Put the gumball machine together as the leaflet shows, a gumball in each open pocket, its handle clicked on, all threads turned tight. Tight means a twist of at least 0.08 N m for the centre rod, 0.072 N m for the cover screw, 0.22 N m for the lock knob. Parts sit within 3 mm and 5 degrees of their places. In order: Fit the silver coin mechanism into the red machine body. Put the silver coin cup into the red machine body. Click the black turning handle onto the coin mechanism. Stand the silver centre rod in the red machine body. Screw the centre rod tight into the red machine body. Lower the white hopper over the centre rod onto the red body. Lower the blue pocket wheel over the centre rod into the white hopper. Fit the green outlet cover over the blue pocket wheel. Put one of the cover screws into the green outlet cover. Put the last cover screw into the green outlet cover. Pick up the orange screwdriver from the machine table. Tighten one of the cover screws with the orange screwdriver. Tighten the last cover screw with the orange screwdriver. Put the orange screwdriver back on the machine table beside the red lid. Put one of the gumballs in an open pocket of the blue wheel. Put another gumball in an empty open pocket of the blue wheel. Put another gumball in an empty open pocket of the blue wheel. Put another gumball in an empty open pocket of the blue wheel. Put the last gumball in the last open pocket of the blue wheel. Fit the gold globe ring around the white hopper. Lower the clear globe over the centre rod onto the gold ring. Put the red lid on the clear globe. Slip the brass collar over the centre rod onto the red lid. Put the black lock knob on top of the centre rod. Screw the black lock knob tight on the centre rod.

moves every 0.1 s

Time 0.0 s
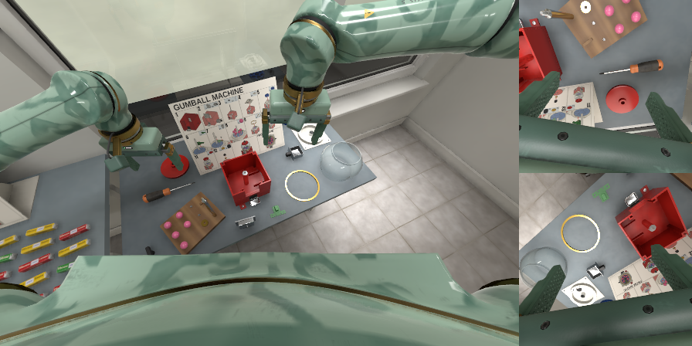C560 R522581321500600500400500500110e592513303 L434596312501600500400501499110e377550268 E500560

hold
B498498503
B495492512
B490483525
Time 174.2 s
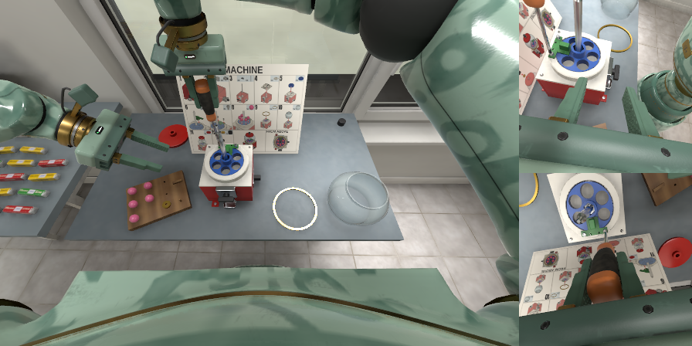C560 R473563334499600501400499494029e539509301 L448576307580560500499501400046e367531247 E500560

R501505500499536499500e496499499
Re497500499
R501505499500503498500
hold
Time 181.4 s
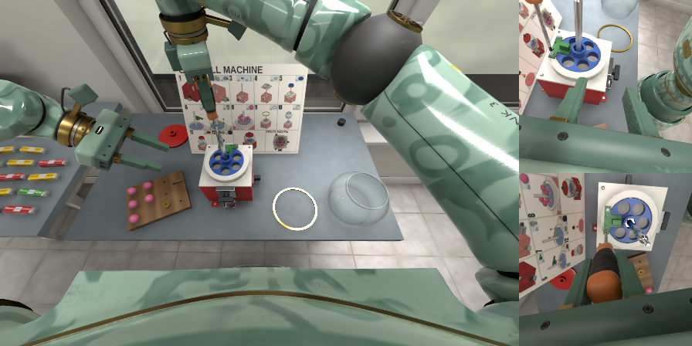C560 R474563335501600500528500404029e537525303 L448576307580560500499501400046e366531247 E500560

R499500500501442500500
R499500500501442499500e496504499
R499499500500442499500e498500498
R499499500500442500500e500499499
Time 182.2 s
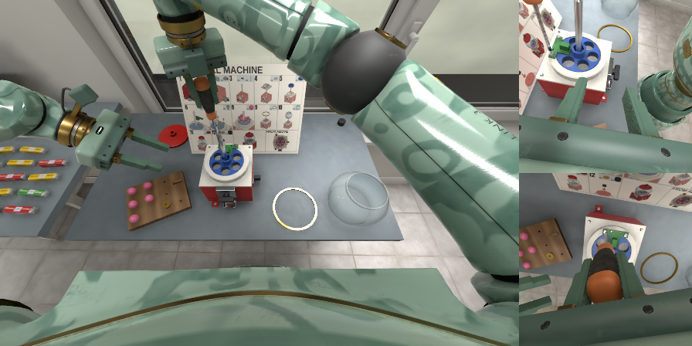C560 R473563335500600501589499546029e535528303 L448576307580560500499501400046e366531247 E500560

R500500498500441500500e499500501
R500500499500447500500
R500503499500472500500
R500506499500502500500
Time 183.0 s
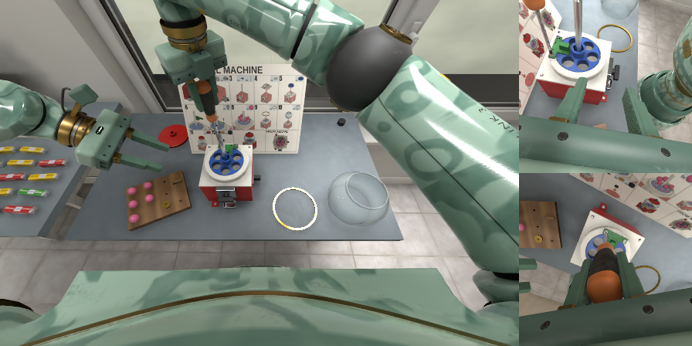C560 R473565335499600500578500562029e537526304 L448576307580560500499501400046e366531247 E500560

R501501501500558499500
R502501500500558500500
R502501500500558500500
R502501500500558500500
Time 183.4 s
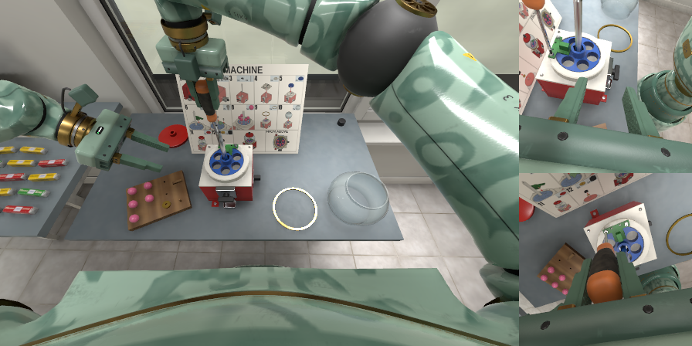C560 R473565335499600500596501473029e538520304 L448576307580560500499501400046e366531247 E500560

R502502500499558499500
R502502499500558499500
R502502499500557499500
R501502499500557499500
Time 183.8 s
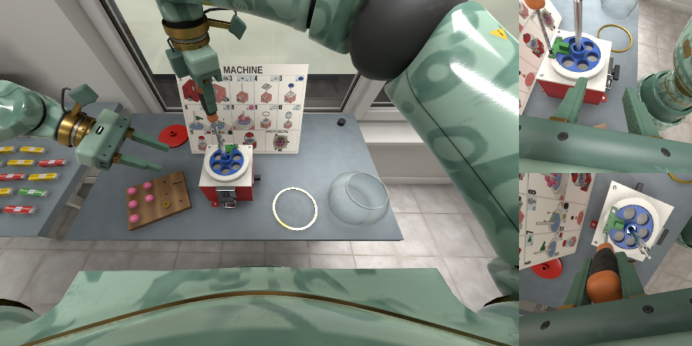C560 R474565335499600501545501410029e539515303 L448576307580560500499501400046e366531247 E500560

R501502499499557499500
R501502498500558499500
R501502498500558499500e500492497
R501502498500558500500e499497500
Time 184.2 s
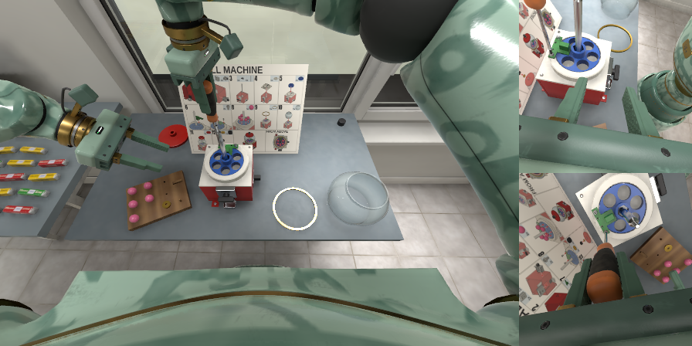C560 R474564334500600501474501403029e539510302 L448576307580560500499501400046e366531247 E500560

R501502499499558500500e499501501
R500502499500558500500e499500500
R500502499500558499500e498500499
R500502499500557499500e497499499
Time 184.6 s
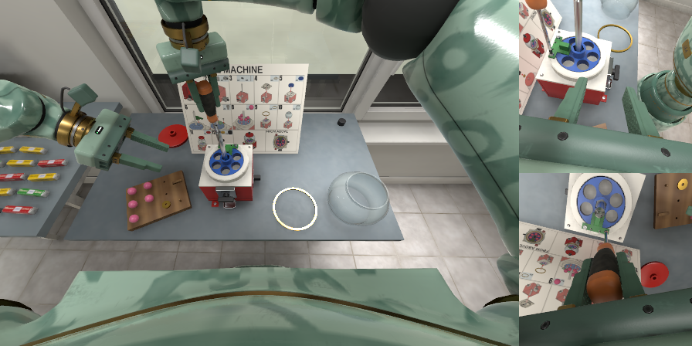C560 R474564334500600500407500464029e539509301 L448576307580560500499501400046e366531247 E500560

R500502499500558499500e498503500
R500502499500553499500
R500502499500535499500
R501502499500514499500
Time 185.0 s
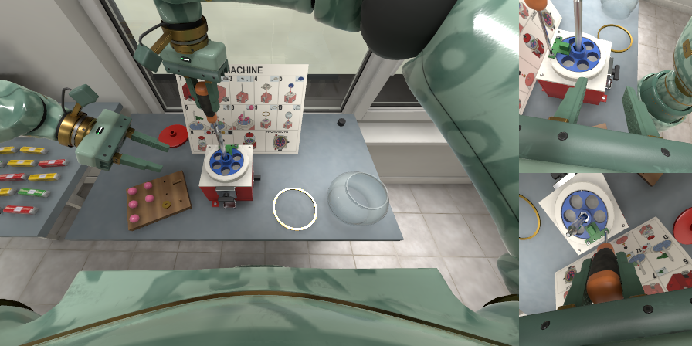C560 R473565334499600500406499533029e539508301 L448577307580560500499501400046e366531247 E500560

hold
R501502500
hold
hold
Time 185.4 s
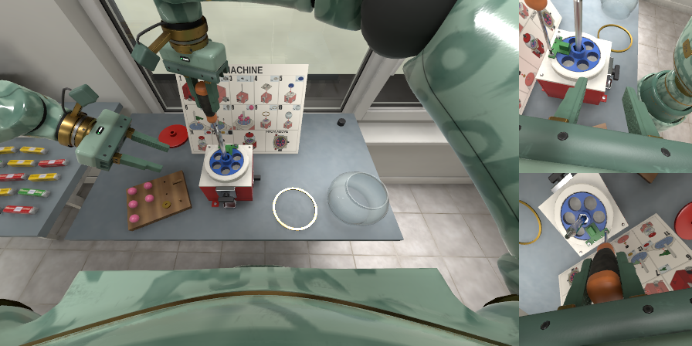C560 R473565334499600500407499536029e539508301 L448577307580560500499501400046e367531247 E500560

R501498499500492499500
R501495499500482499500
R502495499500466499500
R501497499501451499500
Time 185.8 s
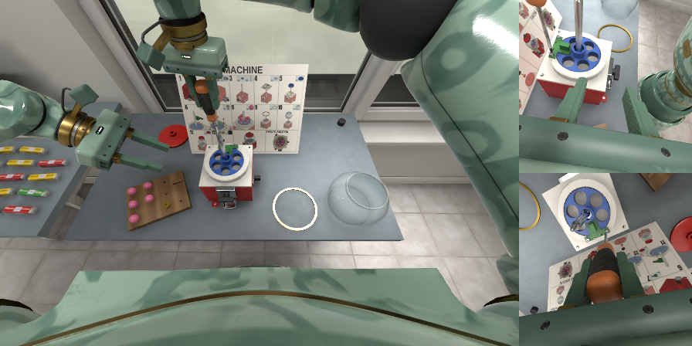C560 R474563334500600500401500512029e539509301 L448576307580560500499501400046e366531247 E500560

R501499500501443500500
R501499501500442500500
R501499501500442500500
R501499501500442499500
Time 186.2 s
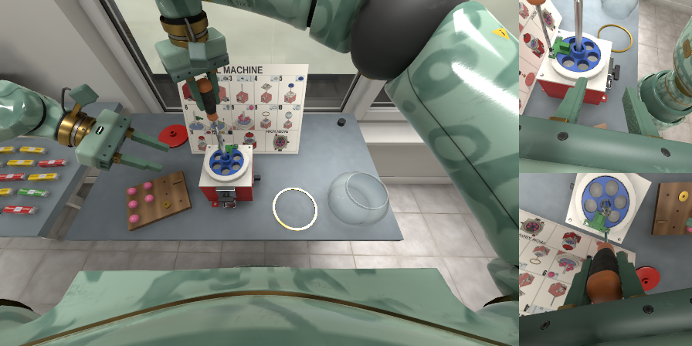C560 R474563334500600500418500443029e539516303 L448576307580560500499501400046e366531247 E500560

R500499500501442499500
R500500500501442500500
R500500501500443500500
R500499501500442499500
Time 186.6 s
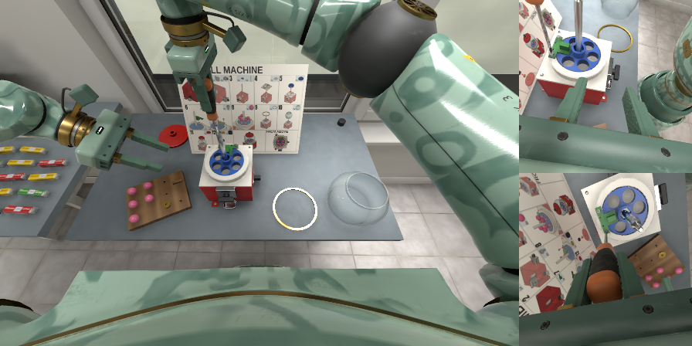C560 R474563334500600500498500400029e538522304 L448576307580560500499501400046e366531247 E500560

R499499501501443499500
R499499501501443500500
R499500500500442500500
R499500500500442500500e498504499
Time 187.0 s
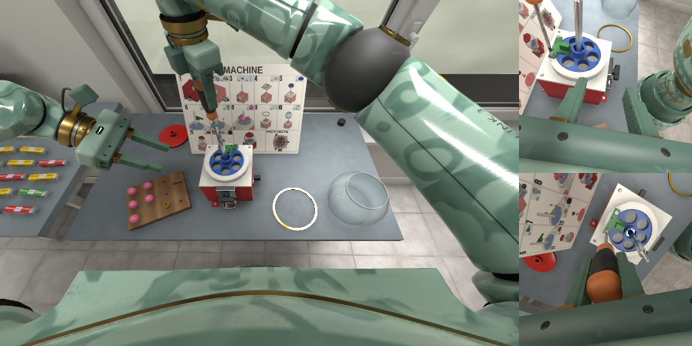C560 R474563335500600500572500431029e536528303 L448577307580560500499501400046e366531247 E500560

R499500500501442500500e500500500
R500499499501443500500e500499501
R500499499501442500500e499500501
R499499499500443500500e498498500
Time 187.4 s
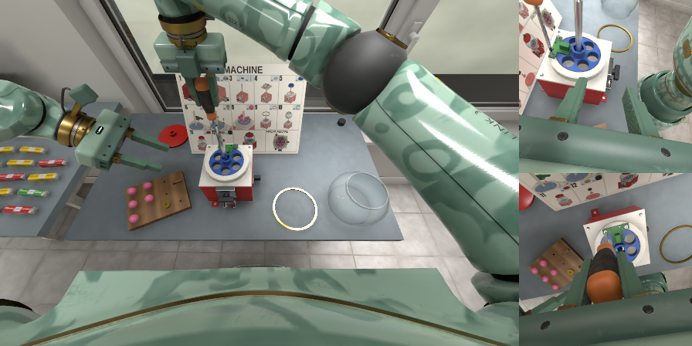C560 R473563335500600500600500507029e536528303 L448576307580560500499501400046e366531247 E500560

R499499499500442500500e498499500
R499499498501442500500e500501500
R500499498501442500500e502501500
R500500499500447500500
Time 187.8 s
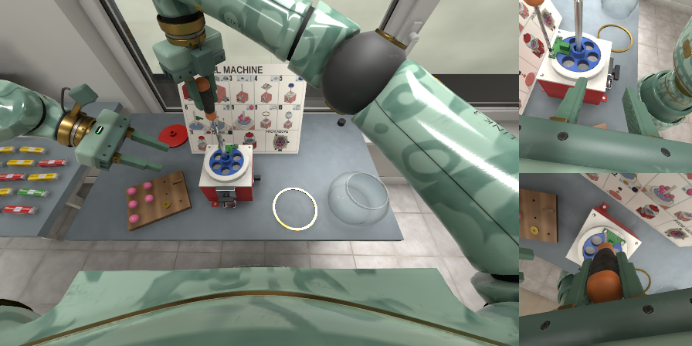C560 R473563334500600501562499578029e536528303 L448576307580560500499501400046e366531247 E500560

R500503499500473500500
R500506499500502500500
R501505500500530500500
R501502501500548500500
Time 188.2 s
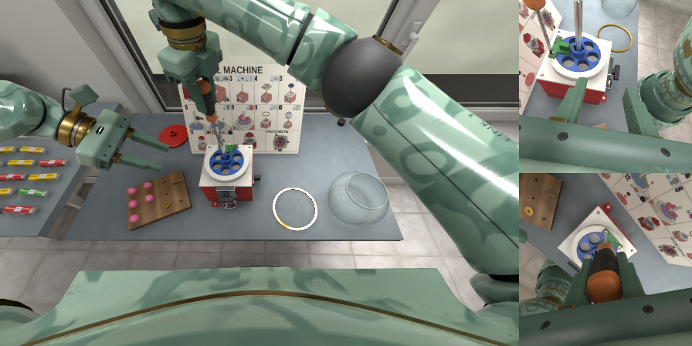C560 R473565334500600500557500582029e536529303 L448577307580560500499501400046e366531247 E500560

R501502501499557500500
R501502501499559499500
R501502500500559499500
R502501500500559500500
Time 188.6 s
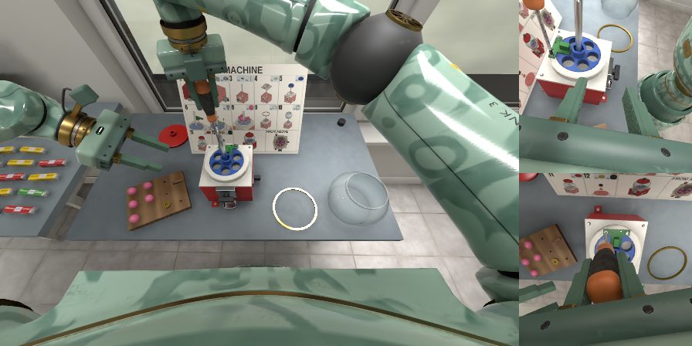C560 R473565335500600500599500516029e537523303 L448577307580560500499501400046e366531247 E500560

R502501500500559500500
R502501500499558500500
R501501499499559499500
R502502499500557500500
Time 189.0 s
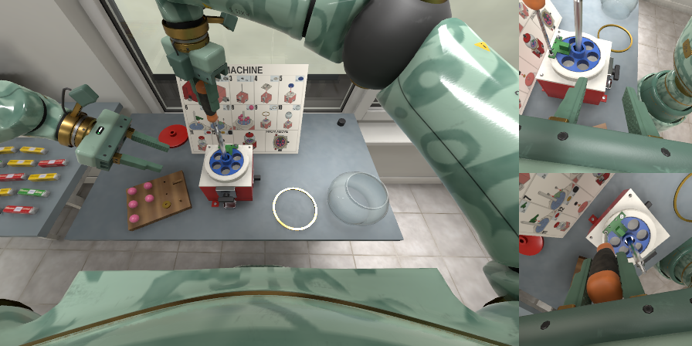C560 R474565335500600500577500436029e539518303 L448577307580560500499501400046e366531247 E500560

R502502499500557500500
R502502499499558500500
R501502499499558499500
R500502498499558499500
